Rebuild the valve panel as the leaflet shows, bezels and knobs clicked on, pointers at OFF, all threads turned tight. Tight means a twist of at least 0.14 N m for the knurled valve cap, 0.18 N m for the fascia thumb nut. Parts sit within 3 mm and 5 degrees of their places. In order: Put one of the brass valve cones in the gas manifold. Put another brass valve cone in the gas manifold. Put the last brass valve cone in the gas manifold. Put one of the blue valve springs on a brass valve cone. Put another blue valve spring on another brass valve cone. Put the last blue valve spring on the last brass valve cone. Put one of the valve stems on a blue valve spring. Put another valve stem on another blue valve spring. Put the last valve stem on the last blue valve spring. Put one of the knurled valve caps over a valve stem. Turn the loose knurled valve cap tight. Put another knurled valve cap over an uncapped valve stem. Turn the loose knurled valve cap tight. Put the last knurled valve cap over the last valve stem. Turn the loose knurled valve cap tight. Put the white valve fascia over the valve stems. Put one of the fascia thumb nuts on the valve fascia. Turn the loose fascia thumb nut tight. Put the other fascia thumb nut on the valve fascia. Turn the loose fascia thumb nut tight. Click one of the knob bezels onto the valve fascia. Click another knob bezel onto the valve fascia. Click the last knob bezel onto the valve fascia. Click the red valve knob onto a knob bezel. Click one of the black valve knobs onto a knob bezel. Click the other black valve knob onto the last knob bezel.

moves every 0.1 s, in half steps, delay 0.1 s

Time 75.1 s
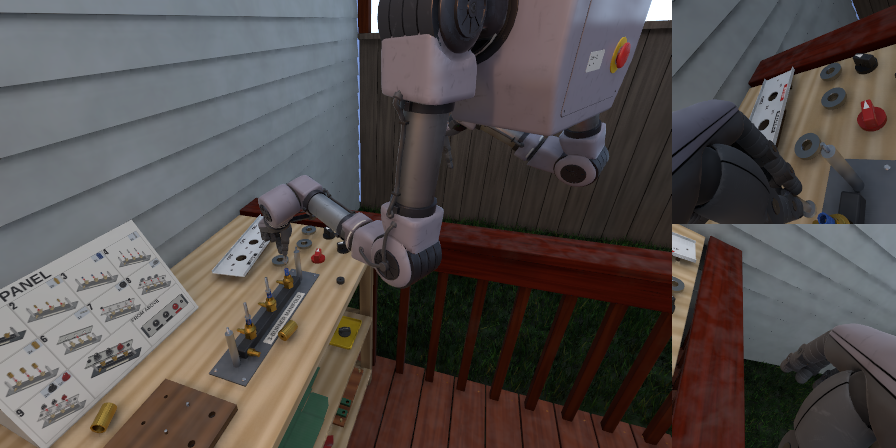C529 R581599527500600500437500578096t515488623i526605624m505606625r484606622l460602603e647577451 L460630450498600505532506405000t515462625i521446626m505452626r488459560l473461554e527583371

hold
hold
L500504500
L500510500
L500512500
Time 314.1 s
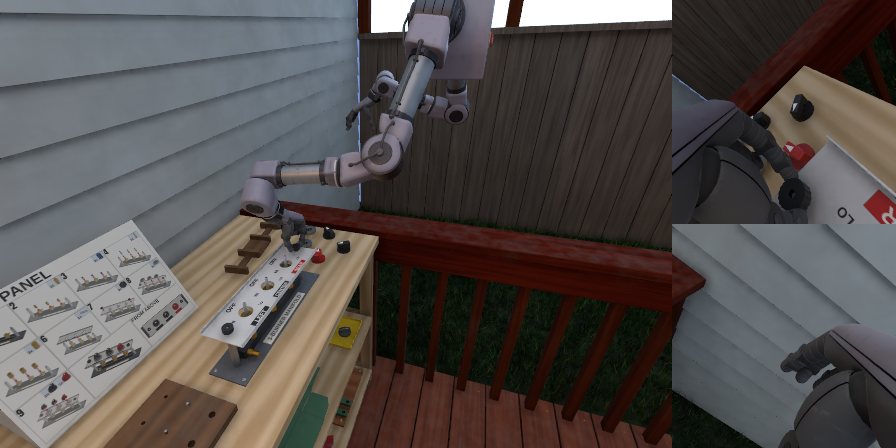C529 R527599646500600500407500537096t515488623i526605624m505606625r484606622l460602603e622577613 L466638467498600501429499430011t515472624i522437625m505455563r488457556l472460550e523568452

L503496503497554497500
hold
hold
L499498502
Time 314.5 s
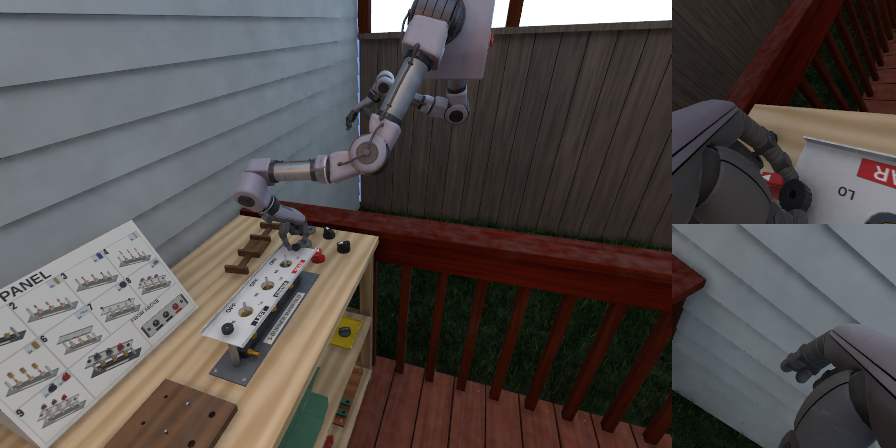C529 R527599646500600500407500537096t515488623i526605624m505606625r484606622l460602603e622577613 L466638468499600500414500448011t515472624i522437625m505455563r488457556l472460550e520569459

Lt501494499i500506498
Lt500499500i500501500
L500500500500498500500t500501500i500499500
L500500500500496500500
L500500500500490500500i500499500
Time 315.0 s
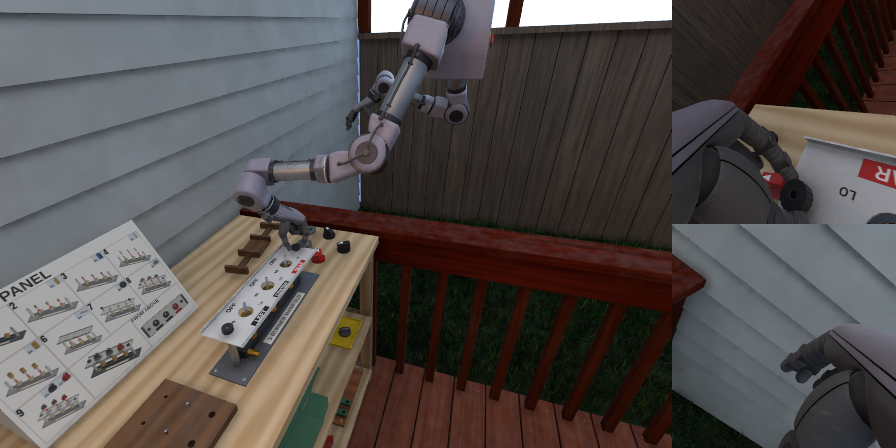C529 R527599646500600500407500537096t515488623i526605624m505606625r484606622l460602603e622577613 L466638468500600500415500448014t515474624i522436626m505455563r488457556l472460550e520569459

L500500500500478500500t500501500i500499500
L499500497500454500500t500503500i500497500
L497500497500420500500t500504500
L498500495500392500500t500502500i500498500m500500501
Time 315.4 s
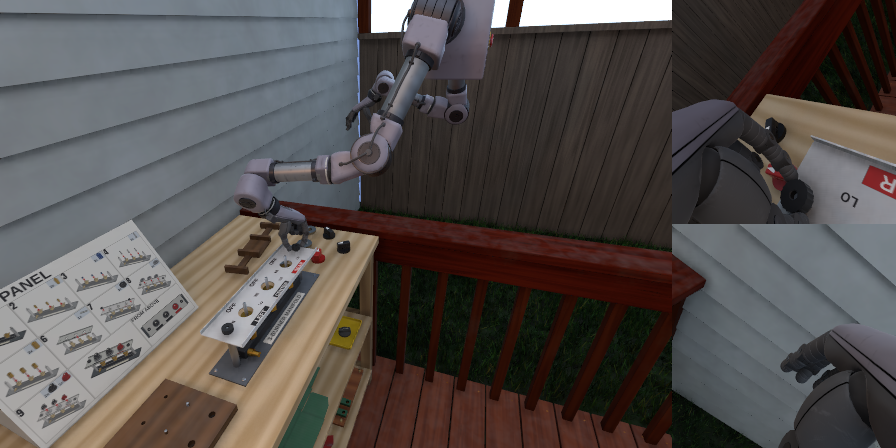C529 R527599646500600500407500537096t515488623i526605624m505606625r484606622l460602603e622577613 L466638468500600500424500435016t515476624i522434626m505455563r488457556l472460550e521569455

L498500495502380501500i500498500m500501505r500502505l500501504
L499500497502376501500t500499500i500498500m500501506r500503506l500501505
L499500497502378501500m500500506r500502507l500501504
L499498497501382503500m500500506r500500505l500501504
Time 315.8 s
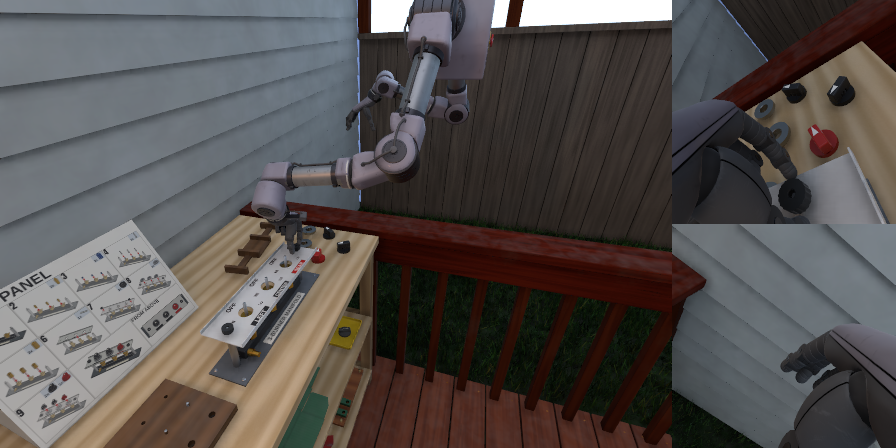C529 R527599646500600500407500537096t515488623i526605624m505606625r484606622l460602603e622577613 L465638467501600499504499400019t515477624i522431626m505456568r489460561l472461554e540563432

L502498496501386503500m500501505r500500504l500501504
L501500498501390503500l500501503
L503500499500396504500l500501502
L501500498500396504500m500500501
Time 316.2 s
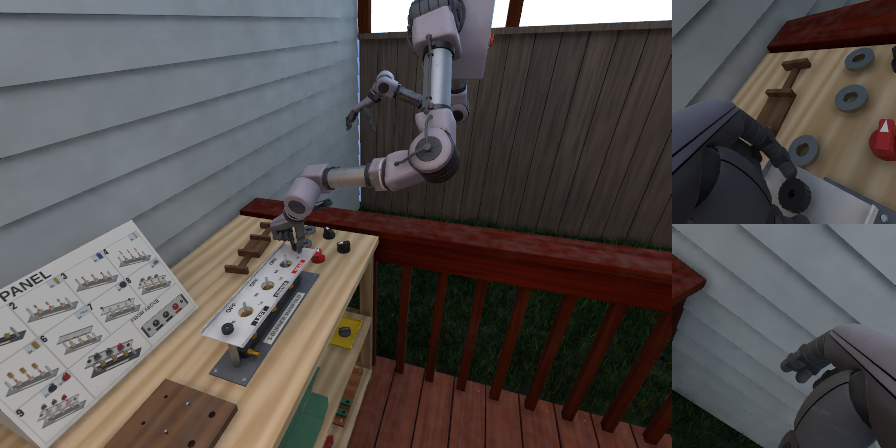C529 R527599646500600500407500537096t515488623i526605624m505606625r484606622l460602603e622577613 L465638466502600499574498433018t515477624i522431626m505457573r489460566l473462559e557564430

L503500499498392504500
L502500501498388504500
L504500502498384504500
L504500500497380501500
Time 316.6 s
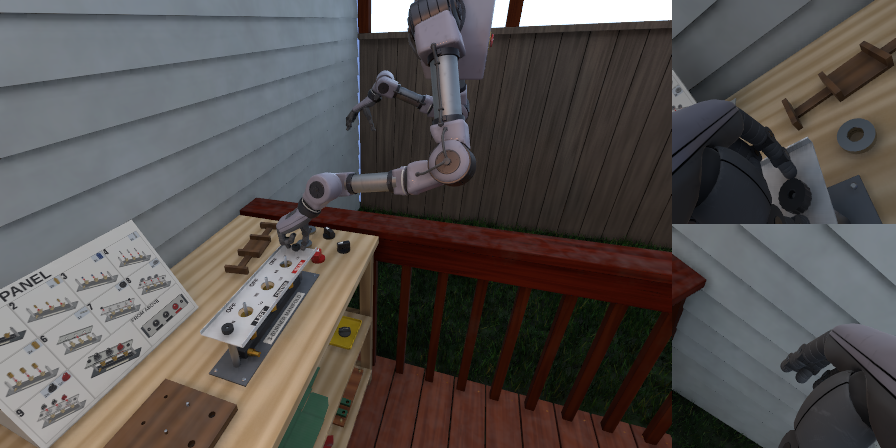C529 R527599646500600500407500537096t515488623i526605624m505606625r484606622l460602603e622577613 L466638466501600501600499502018t515477624i522431626m505457574r489460566l473462559e568574447

L502498501497378501500
L502498501497376501500
L503500503497376501500
L503500503496380498500
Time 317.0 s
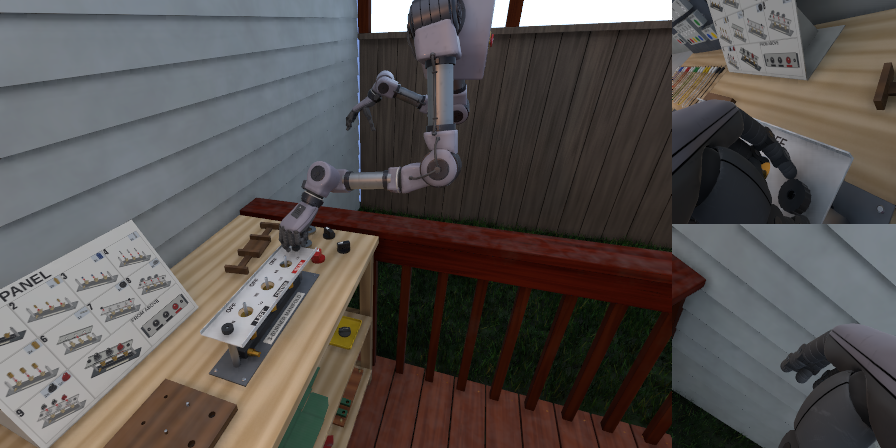C529 R527599646500600500407500537096t515488623i526605624m505606625r484606622l460602603e622577613 L467638466500600501565499576018t515477624i522431626m505457574r489460566l473462559e561582468

L501498503496412498500
L499496502496458498500
hold
L502500501
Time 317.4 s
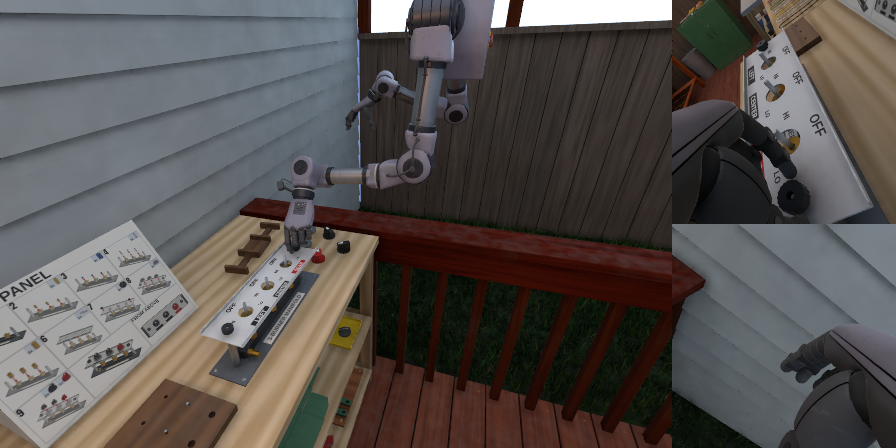C529 R527599646500600500407500537096t515488623i526605624m505606625r484606622l460602603e622577613 L467638466500600500520500598018t515477624i522431626m505457574r489460566l473462559e552583476

L500500500500500500500
hold
Lt500498500i500503500
Lt500495500i499505500
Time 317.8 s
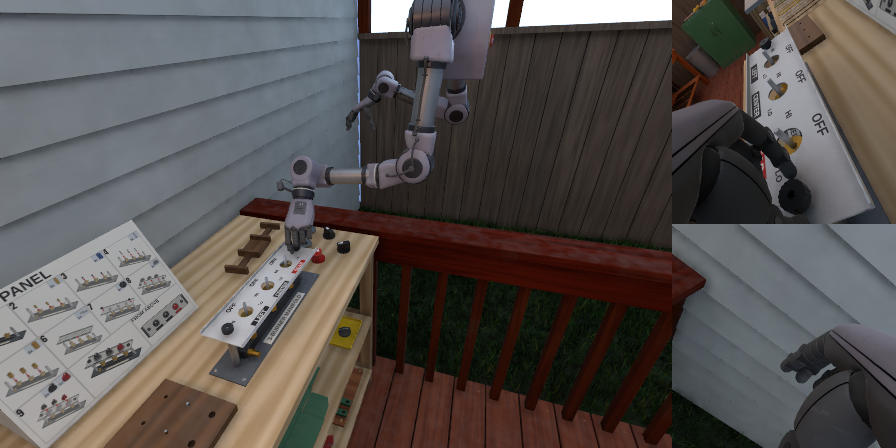C529 R527599646500600500407500537096t515488623i526605624m505606625r484606622l460602603e622577613 L467638466500600500520500598017t515476624i522431626m505457574r489460566l473462559e553583476

L500500500500502500500i499505500
L500500500500504500500t500496500i499506500
L500500500500504500500t500501500i499506500
L500500500500508500500t500497500i499504499
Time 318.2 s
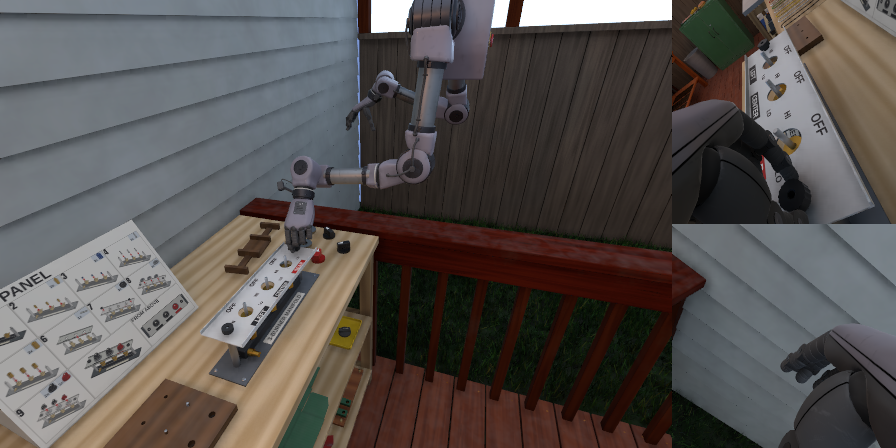C529 R527599646500600500407500537096t515488623i526605624m505606625r484606622l460602603e622577613 L467638466500600500522500598012t515473624i522436626m505457574r489460566l473462559e553583475

L500500500500514500500t501492498i500507497m500500498r500500498l500500498
L500500500500524500500t501487497i499511496m500500497r500500497
L500500500500542500500t501489497m500500497r500500497l500500497
L499500497500576500500t501488497i499512496m500500497r500500497
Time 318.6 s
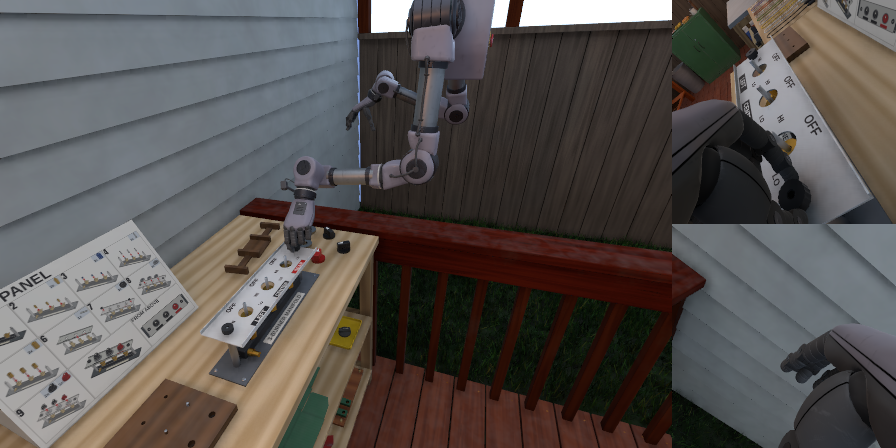C529 R527599646500600500407500537096t515488623i526605624m505606625r484606622l460602603e622577613 L467638466500600500534500594010t515472624i522437626m505457572r489460563l473462558e555583474

L497500497502604501500m500500497r500500497l500500498
L497500497502616501500t502489497m500500497r500500497l500500498
L496500498502620501500
L496500500502620501500m500500497r500499497l500499498
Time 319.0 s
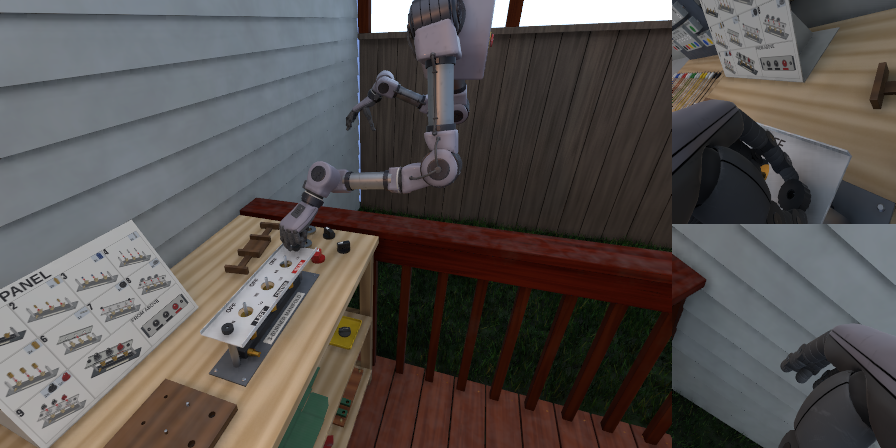C529 R527599646500600500407500537096t515488623i526605624m505606625r484606622l460602603e622577613 L466638466500600500587500549010t515472624i522437626m505457568r489460560l473462555e566580461

L496500500502618501500
L497500501502614501500m500500497r500499498l500499498
L497500501502612501500
L497500501503606499500m500499498r500499499l500499498
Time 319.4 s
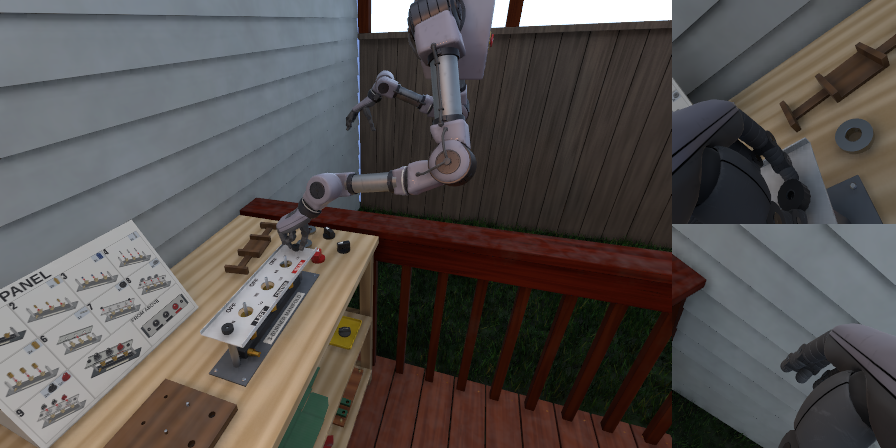C529 R527599646500600500407500537096t515488623i526605624m505606625r484606622l460602603e622577613 L466638466500600499595500469010t514472624i522437625m505457565r488459557l473461553e565570439

L497500501503604499500
L499500502501606498500
L498500504501612498500
L500498504503616499500
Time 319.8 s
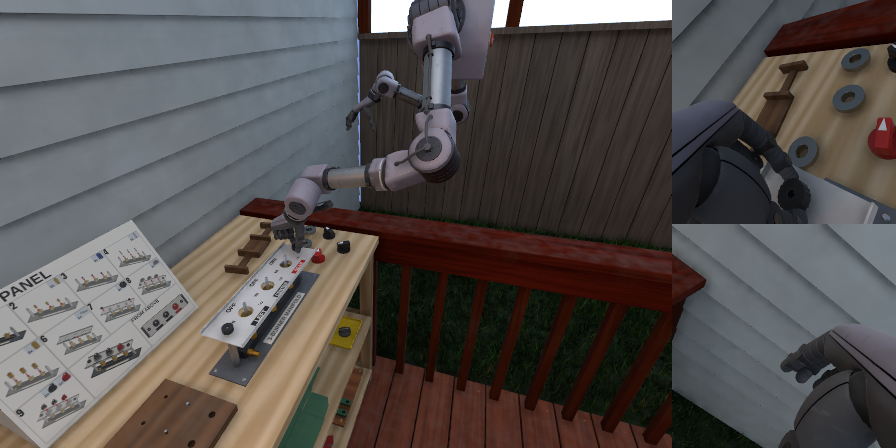C529 R527599646500600500407500537096t515488623i526605624m505606625r484606622l460602603e622577613 L465638466500600499541499409010t515472624i522437625m505456563r488458556l472461551e547561428

L500498504503618499500
L500500504503618499500
L502498505502620496500
L503498503499618497500
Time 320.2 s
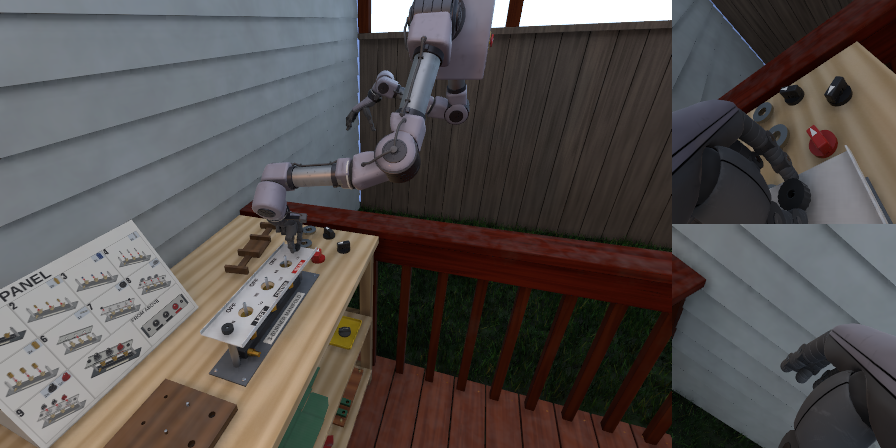C529 R527599646500600500407500537096t515488623i526605624m505606625r484606622l460602603e622577613 L465638467499600501461500408010t515472624i522437625m505456563r488458556l472461551e529566442

L503500503499620497500
L503498503499592497500
L503496503499546497500
L501498503
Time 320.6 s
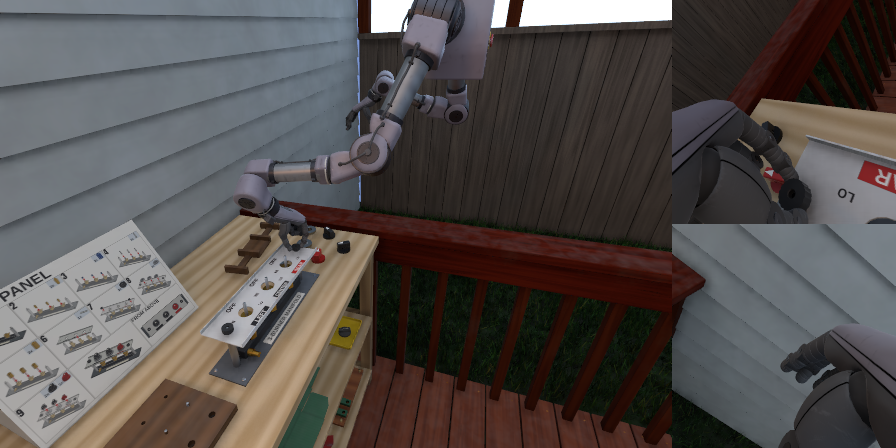C529 R527599646500600500407500537096t515488623i526605624m505606625r484606622l460602603e622577613 L466638468499600501415500448011t515472624i522437625m505456563r488458556l472461551e520569458

hold
Li499511497m500499499r500499499l500499500
Lt500495499i499505499r500499500
L499500502498498499500t500501500i500500499m500501500r500501500l500501500
Li500499500m500501501r500501501l500501500
